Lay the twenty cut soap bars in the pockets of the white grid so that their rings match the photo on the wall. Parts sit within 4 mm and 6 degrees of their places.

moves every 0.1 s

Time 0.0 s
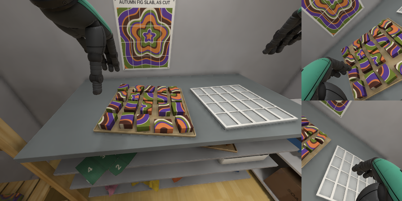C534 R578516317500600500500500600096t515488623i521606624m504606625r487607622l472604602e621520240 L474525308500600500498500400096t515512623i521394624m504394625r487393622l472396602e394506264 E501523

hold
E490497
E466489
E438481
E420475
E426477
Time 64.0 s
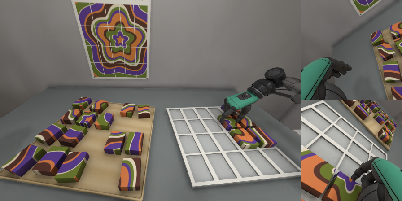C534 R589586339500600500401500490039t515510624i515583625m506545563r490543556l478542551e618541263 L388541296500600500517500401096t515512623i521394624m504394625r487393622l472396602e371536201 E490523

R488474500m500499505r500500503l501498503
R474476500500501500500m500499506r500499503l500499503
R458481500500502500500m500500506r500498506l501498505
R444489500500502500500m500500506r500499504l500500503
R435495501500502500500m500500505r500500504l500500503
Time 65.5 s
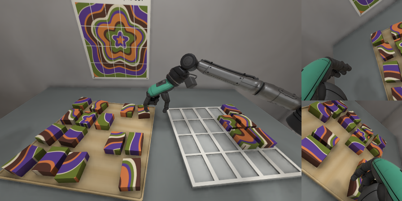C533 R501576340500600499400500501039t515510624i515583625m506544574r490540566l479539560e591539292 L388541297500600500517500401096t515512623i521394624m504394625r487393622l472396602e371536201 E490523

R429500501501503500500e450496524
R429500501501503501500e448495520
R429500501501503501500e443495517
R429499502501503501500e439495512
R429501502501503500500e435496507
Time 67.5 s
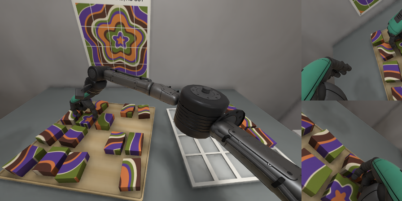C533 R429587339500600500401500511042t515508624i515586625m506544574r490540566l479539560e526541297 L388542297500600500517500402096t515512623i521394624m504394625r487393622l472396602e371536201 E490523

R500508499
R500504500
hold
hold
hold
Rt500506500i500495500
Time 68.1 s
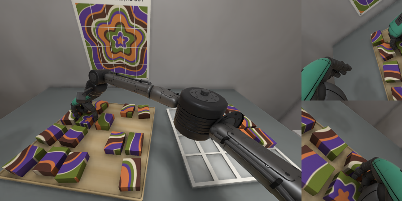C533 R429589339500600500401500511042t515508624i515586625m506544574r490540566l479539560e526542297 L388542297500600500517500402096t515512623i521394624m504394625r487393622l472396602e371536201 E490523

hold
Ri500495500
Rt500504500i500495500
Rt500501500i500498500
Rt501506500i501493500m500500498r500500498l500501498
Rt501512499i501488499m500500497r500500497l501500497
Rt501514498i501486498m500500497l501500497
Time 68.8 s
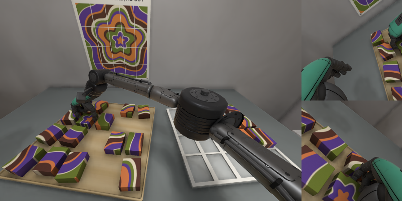C533 R429589339500600500401500511033t515514624i515580625m506544572r490540564l479539558e526542297 L388542297500600500517500401096t515512623i521394624m504394625r487393622l472396602e371536201 E490523

R500496500t501516498i501485498m500500497r500500497l501501497
R500489500m500500497r500500497l501500497
R501478500m500500497l500500498
R504469499m500500497r500500497l500500498
R515465499e518482506
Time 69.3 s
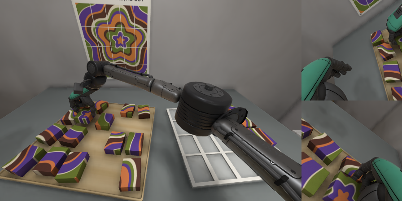C533 R430580339500600500401500511033t515514624i515580625m506544567r491540560l479539554e526539297 L388542297500600500517500401096t515512623i521394624m504394625r487393622l472396602e372536201 E490523

R533469499500499500500m500500497r499500497l500501498e536484512
R551478500500498500500e554490514
R564488500499497500500m500500497r500501498l500501498e567497510
R570495499499497500500e570502505
R572498498499497500500e568505499
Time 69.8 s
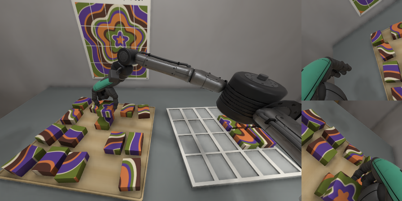C534 R458572339500600501400499507033t515514624i515580625m506544564r491541557l479541552e553534302 L388541296500600500517500401096t515512623i521394624m504394625r487393622l472396602e371536201 E490523

R572500498499497500500m500501499r499501499l500501499e565506493
R573500498499496499500e561506487
R573500498499496499500e557507483
R573499499r500502499e554506479
R573501499499497500500e551506475
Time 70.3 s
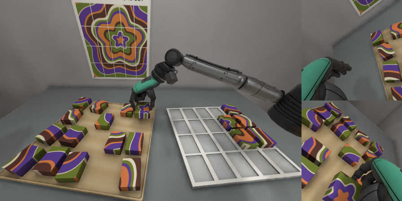C533 R494572339500600500400500502033t515514624i515580625m506545563r490542556l478542551e584537295 L388542296500600500517500401096t515512623i521394624m504394625r487393622l472396602e371536201 E490523

R572500499499497500500e546504473
R572499498500496499500e542503471
R572501498499497499500e538504469
R573500499499497499500e533504470
R573500499499497500500e529501470
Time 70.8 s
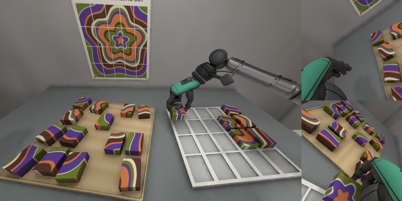C533 R531572338500600500400500497033t515514624i515580625m506545563r490543556l478542551e605539280 L388542297500600500517500401096t515512623i521394624m504394625r487393622l472396602e371536201 E490523

R573501499499497500500e525501471
R572500499500497499500e521499473
R568503499500497499500e516500477
R560507498500497499500e512501482
R547510499e509500485
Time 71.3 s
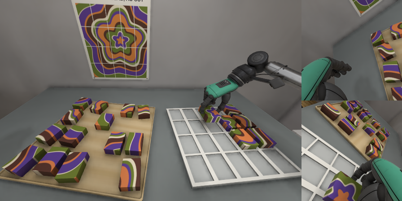C533 R564574338500600501400500492033t515514624i515580625m506545563r490543556l478542551e616540267 L388542297500600501517501401096t515512623i521394624m504394625r487393622l472396602e371536201 E490523

R533514499499498500500
R519510500
R508506500
R502501500500500499500
hold
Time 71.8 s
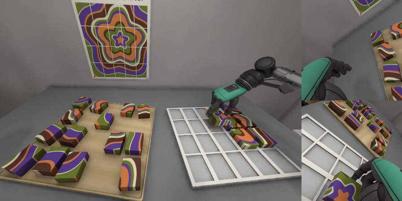C533 R571577338500600500400500491033t515514624i515580625m506545563r490543556l478542551e617540265 L388541296500600500517500401096t515512623i521394624m504394625r487393622l472396602e371536201 E490523

hold
R500505499500499500500
R500512499500498500500
R500517499
R500517499
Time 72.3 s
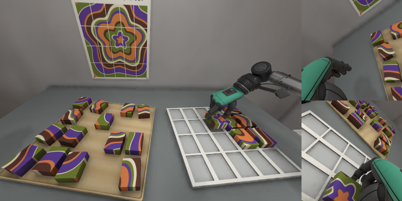C533 R570583337500600500401500489033t515514624i515580625m506545563r490543556l478542551e617541265 L388541296500600500517500401096t515512623i521394624m504394625r487393622l472396602e371536201 E490523

R500515499
R500512499
R500509500
R500506500
R500503500
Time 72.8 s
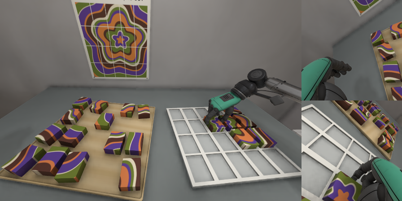C533 R571588337500600500401500489033t515514624i515580625m506545563r490543556l478542551e617542264 L388541296500600500517500401096t515512623i521394624m504394625r487393622l472396602e371536201 E490523

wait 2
Rt500508499i501493499
Rt501500500i500499500
Rt500499500i500501500
Rt500498500i500501500
Rt500498500i500502500
Rt500498500i500502500
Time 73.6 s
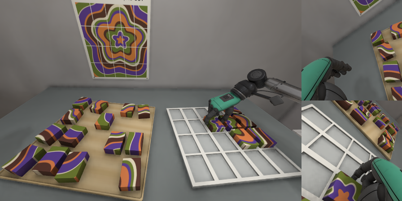C533 R571588337500600500401500489037t515512624i515582625m506545563r490543556l478542551e617542264 L388541296500600500517500401096t515512623i521394624m504394625r487393622l472396602e371536201 E490523

Rt500498500
Rt500498500
R500496500
R500489500t500498500
R497480501
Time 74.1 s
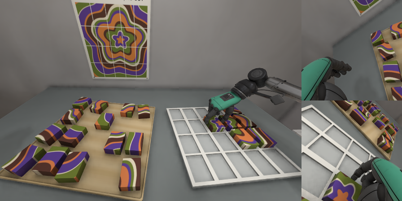C533 R571586337500600500401500489039t515510624i515583625m506545563r490543556l478542551e617542264 L388541296500600500517500401096t515512623i521394624m504394625r487393622l472396602e371536201 E490523

R491475502t500501500m500499505r500499502l500499501
R478475505t500501500m500500506r500498506l501498506
R464481509m500500506r500499505l500499504
R450488512m500500506r500499503l500499503e483496526
R441494515m500499505r500498504l501498503
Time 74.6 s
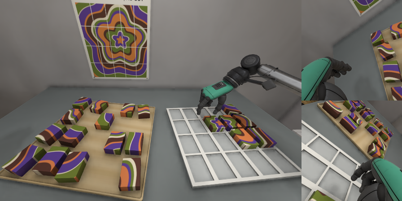C533 R557576341500600500401500489039t515510624i515583625m506544570r490541561l478540555e613540272 L388541296500600500517500402096t515512623i521394624m504394625r487393622l472396602e371536201 E490523

R436497516500499500500
R435499516m500500502
R434500516r500500502l500500501
R434500516501500501500l500501501e462498531
R434500516r500501501e458497529
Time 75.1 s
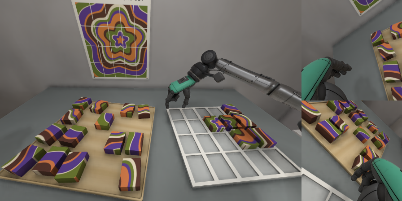C534 R524576349500600499401500488038t515510624i515583625m506544574r490539565l479538558e596540289 L388541296500600500517500402096t515512623i521394624m504394625r487393622l472396602e371536201 E490523

R435501516r500501501l500501501e454497527
R440504514501499500500e453499523
R447508512e457501518
R459510510e465502512
R472512508
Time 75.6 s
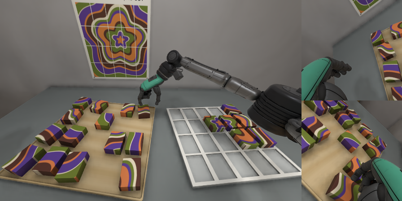C534 R496578355501600499401500487038t515510624i515583625m506544574r490540566l479539559e574540299 L388542296500600500517500402096t515512623i521394624m504394625r487393622l472396602e372536201 E490523

R485510505
R494506501
hold
hold
hold
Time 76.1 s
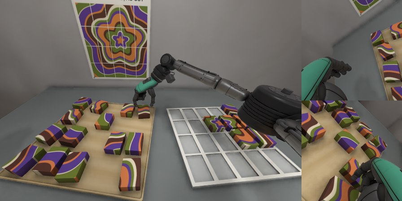C533 R491581356500600500401500487038t515510624i515583625m506544574r490540566l479539559e570541300 L388542297500600500517500401096t515512623i521394624m504394625r487393622l472396602e371536201 E490523

R500506501t500496500i500504500
R499513501500499500500
R499516500t500497500
R499513500
R500511499
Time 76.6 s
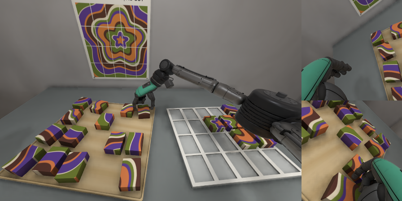C533 R491587357500600500401500486044t515507624i515587625m506544574r490540566l479539559e569544300 L388542296500600500517500402096t515512623i521394624m504394625r487393622l472396602e371536201 E490523

R500508500
R501504500
hold
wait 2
Rt500505500i500494500
hold
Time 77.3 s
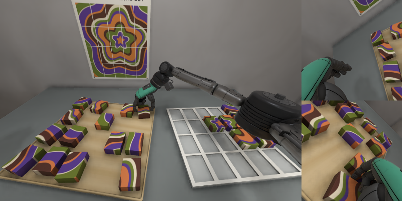C533 R491589357500600500401500486043t515507624i515586625m506544574r490540566l479539559e569545300 L388542297500600500517500401096t515512623i521394624m504394625r487393622l472396602e371536201 E490523

Rt500505500
Rt500504500i500495500
Rt500503500i500495500
Rt500499500i501500500
Rt500504500i501495500r500500499
Rt501510499i501490499m500500497r500500497l500500498
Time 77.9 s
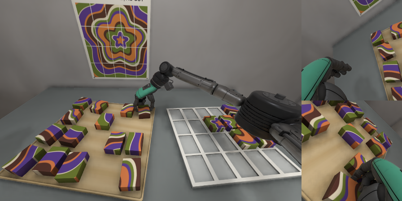C533 R491589357500600500401500486036t515511624i515580625m506544574r490540566l479539559e569545300 L388542297500600500517500401096t515512623i521394624m504394625r487393622l472396602e371536201 E490523

Rt501515498i501486498l501500497
Rm500500497r500500497
R500496500t501516498i501485498m500500497r500500497l501501497
R500489500m500500497r500500497
R500479499m500500497r500500497l500500498
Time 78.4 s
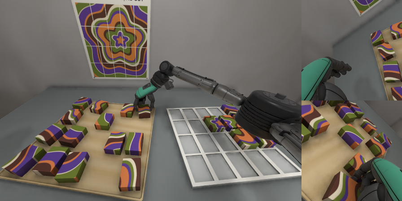C533 R491587357500600500401500486033t515513624i515579625m506544569r490540561l479540555e569544300 L388542296500600500517500401096t515512623i521394624m504394625r487393622l472396602e371536201 E490523

R501471499m500500497r500500497l500500498
R511468494e511485498
R525470487m500500497r500501497l500501498e528486492
R541477480500501500500e544492485
R552486475m500500497l500501498e553498478
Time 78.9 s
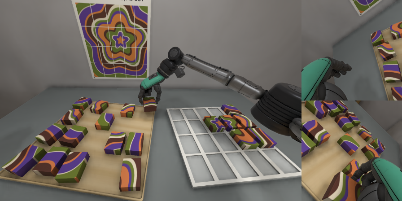C533 R500574352500600501401500487033t515513624i515579625m506544565r490541557l479541552e579539298 L388542297500600500517500401096t515512623i521394624m504394625r487393622l472396602e372536201 E490523

R558493471499501500500t501515498m500501498r499501499l500501499e556501472
R560498469499501500500e555503466
R561499469499501500500e551503461
R562499469r500502499e546502458
R562499469499501500500e541500456
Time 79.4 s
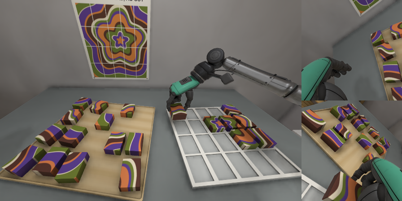C533 R530572338500600501401500489034t515513624i515579625m506545563r490542556l478542551e606539280 L388542297500600501517500401096t515512623i521394624m504394625r487393622l472396602e371536201 E490523

R561500469
R561501470
R561502470
R556504472499501500500
R549507475
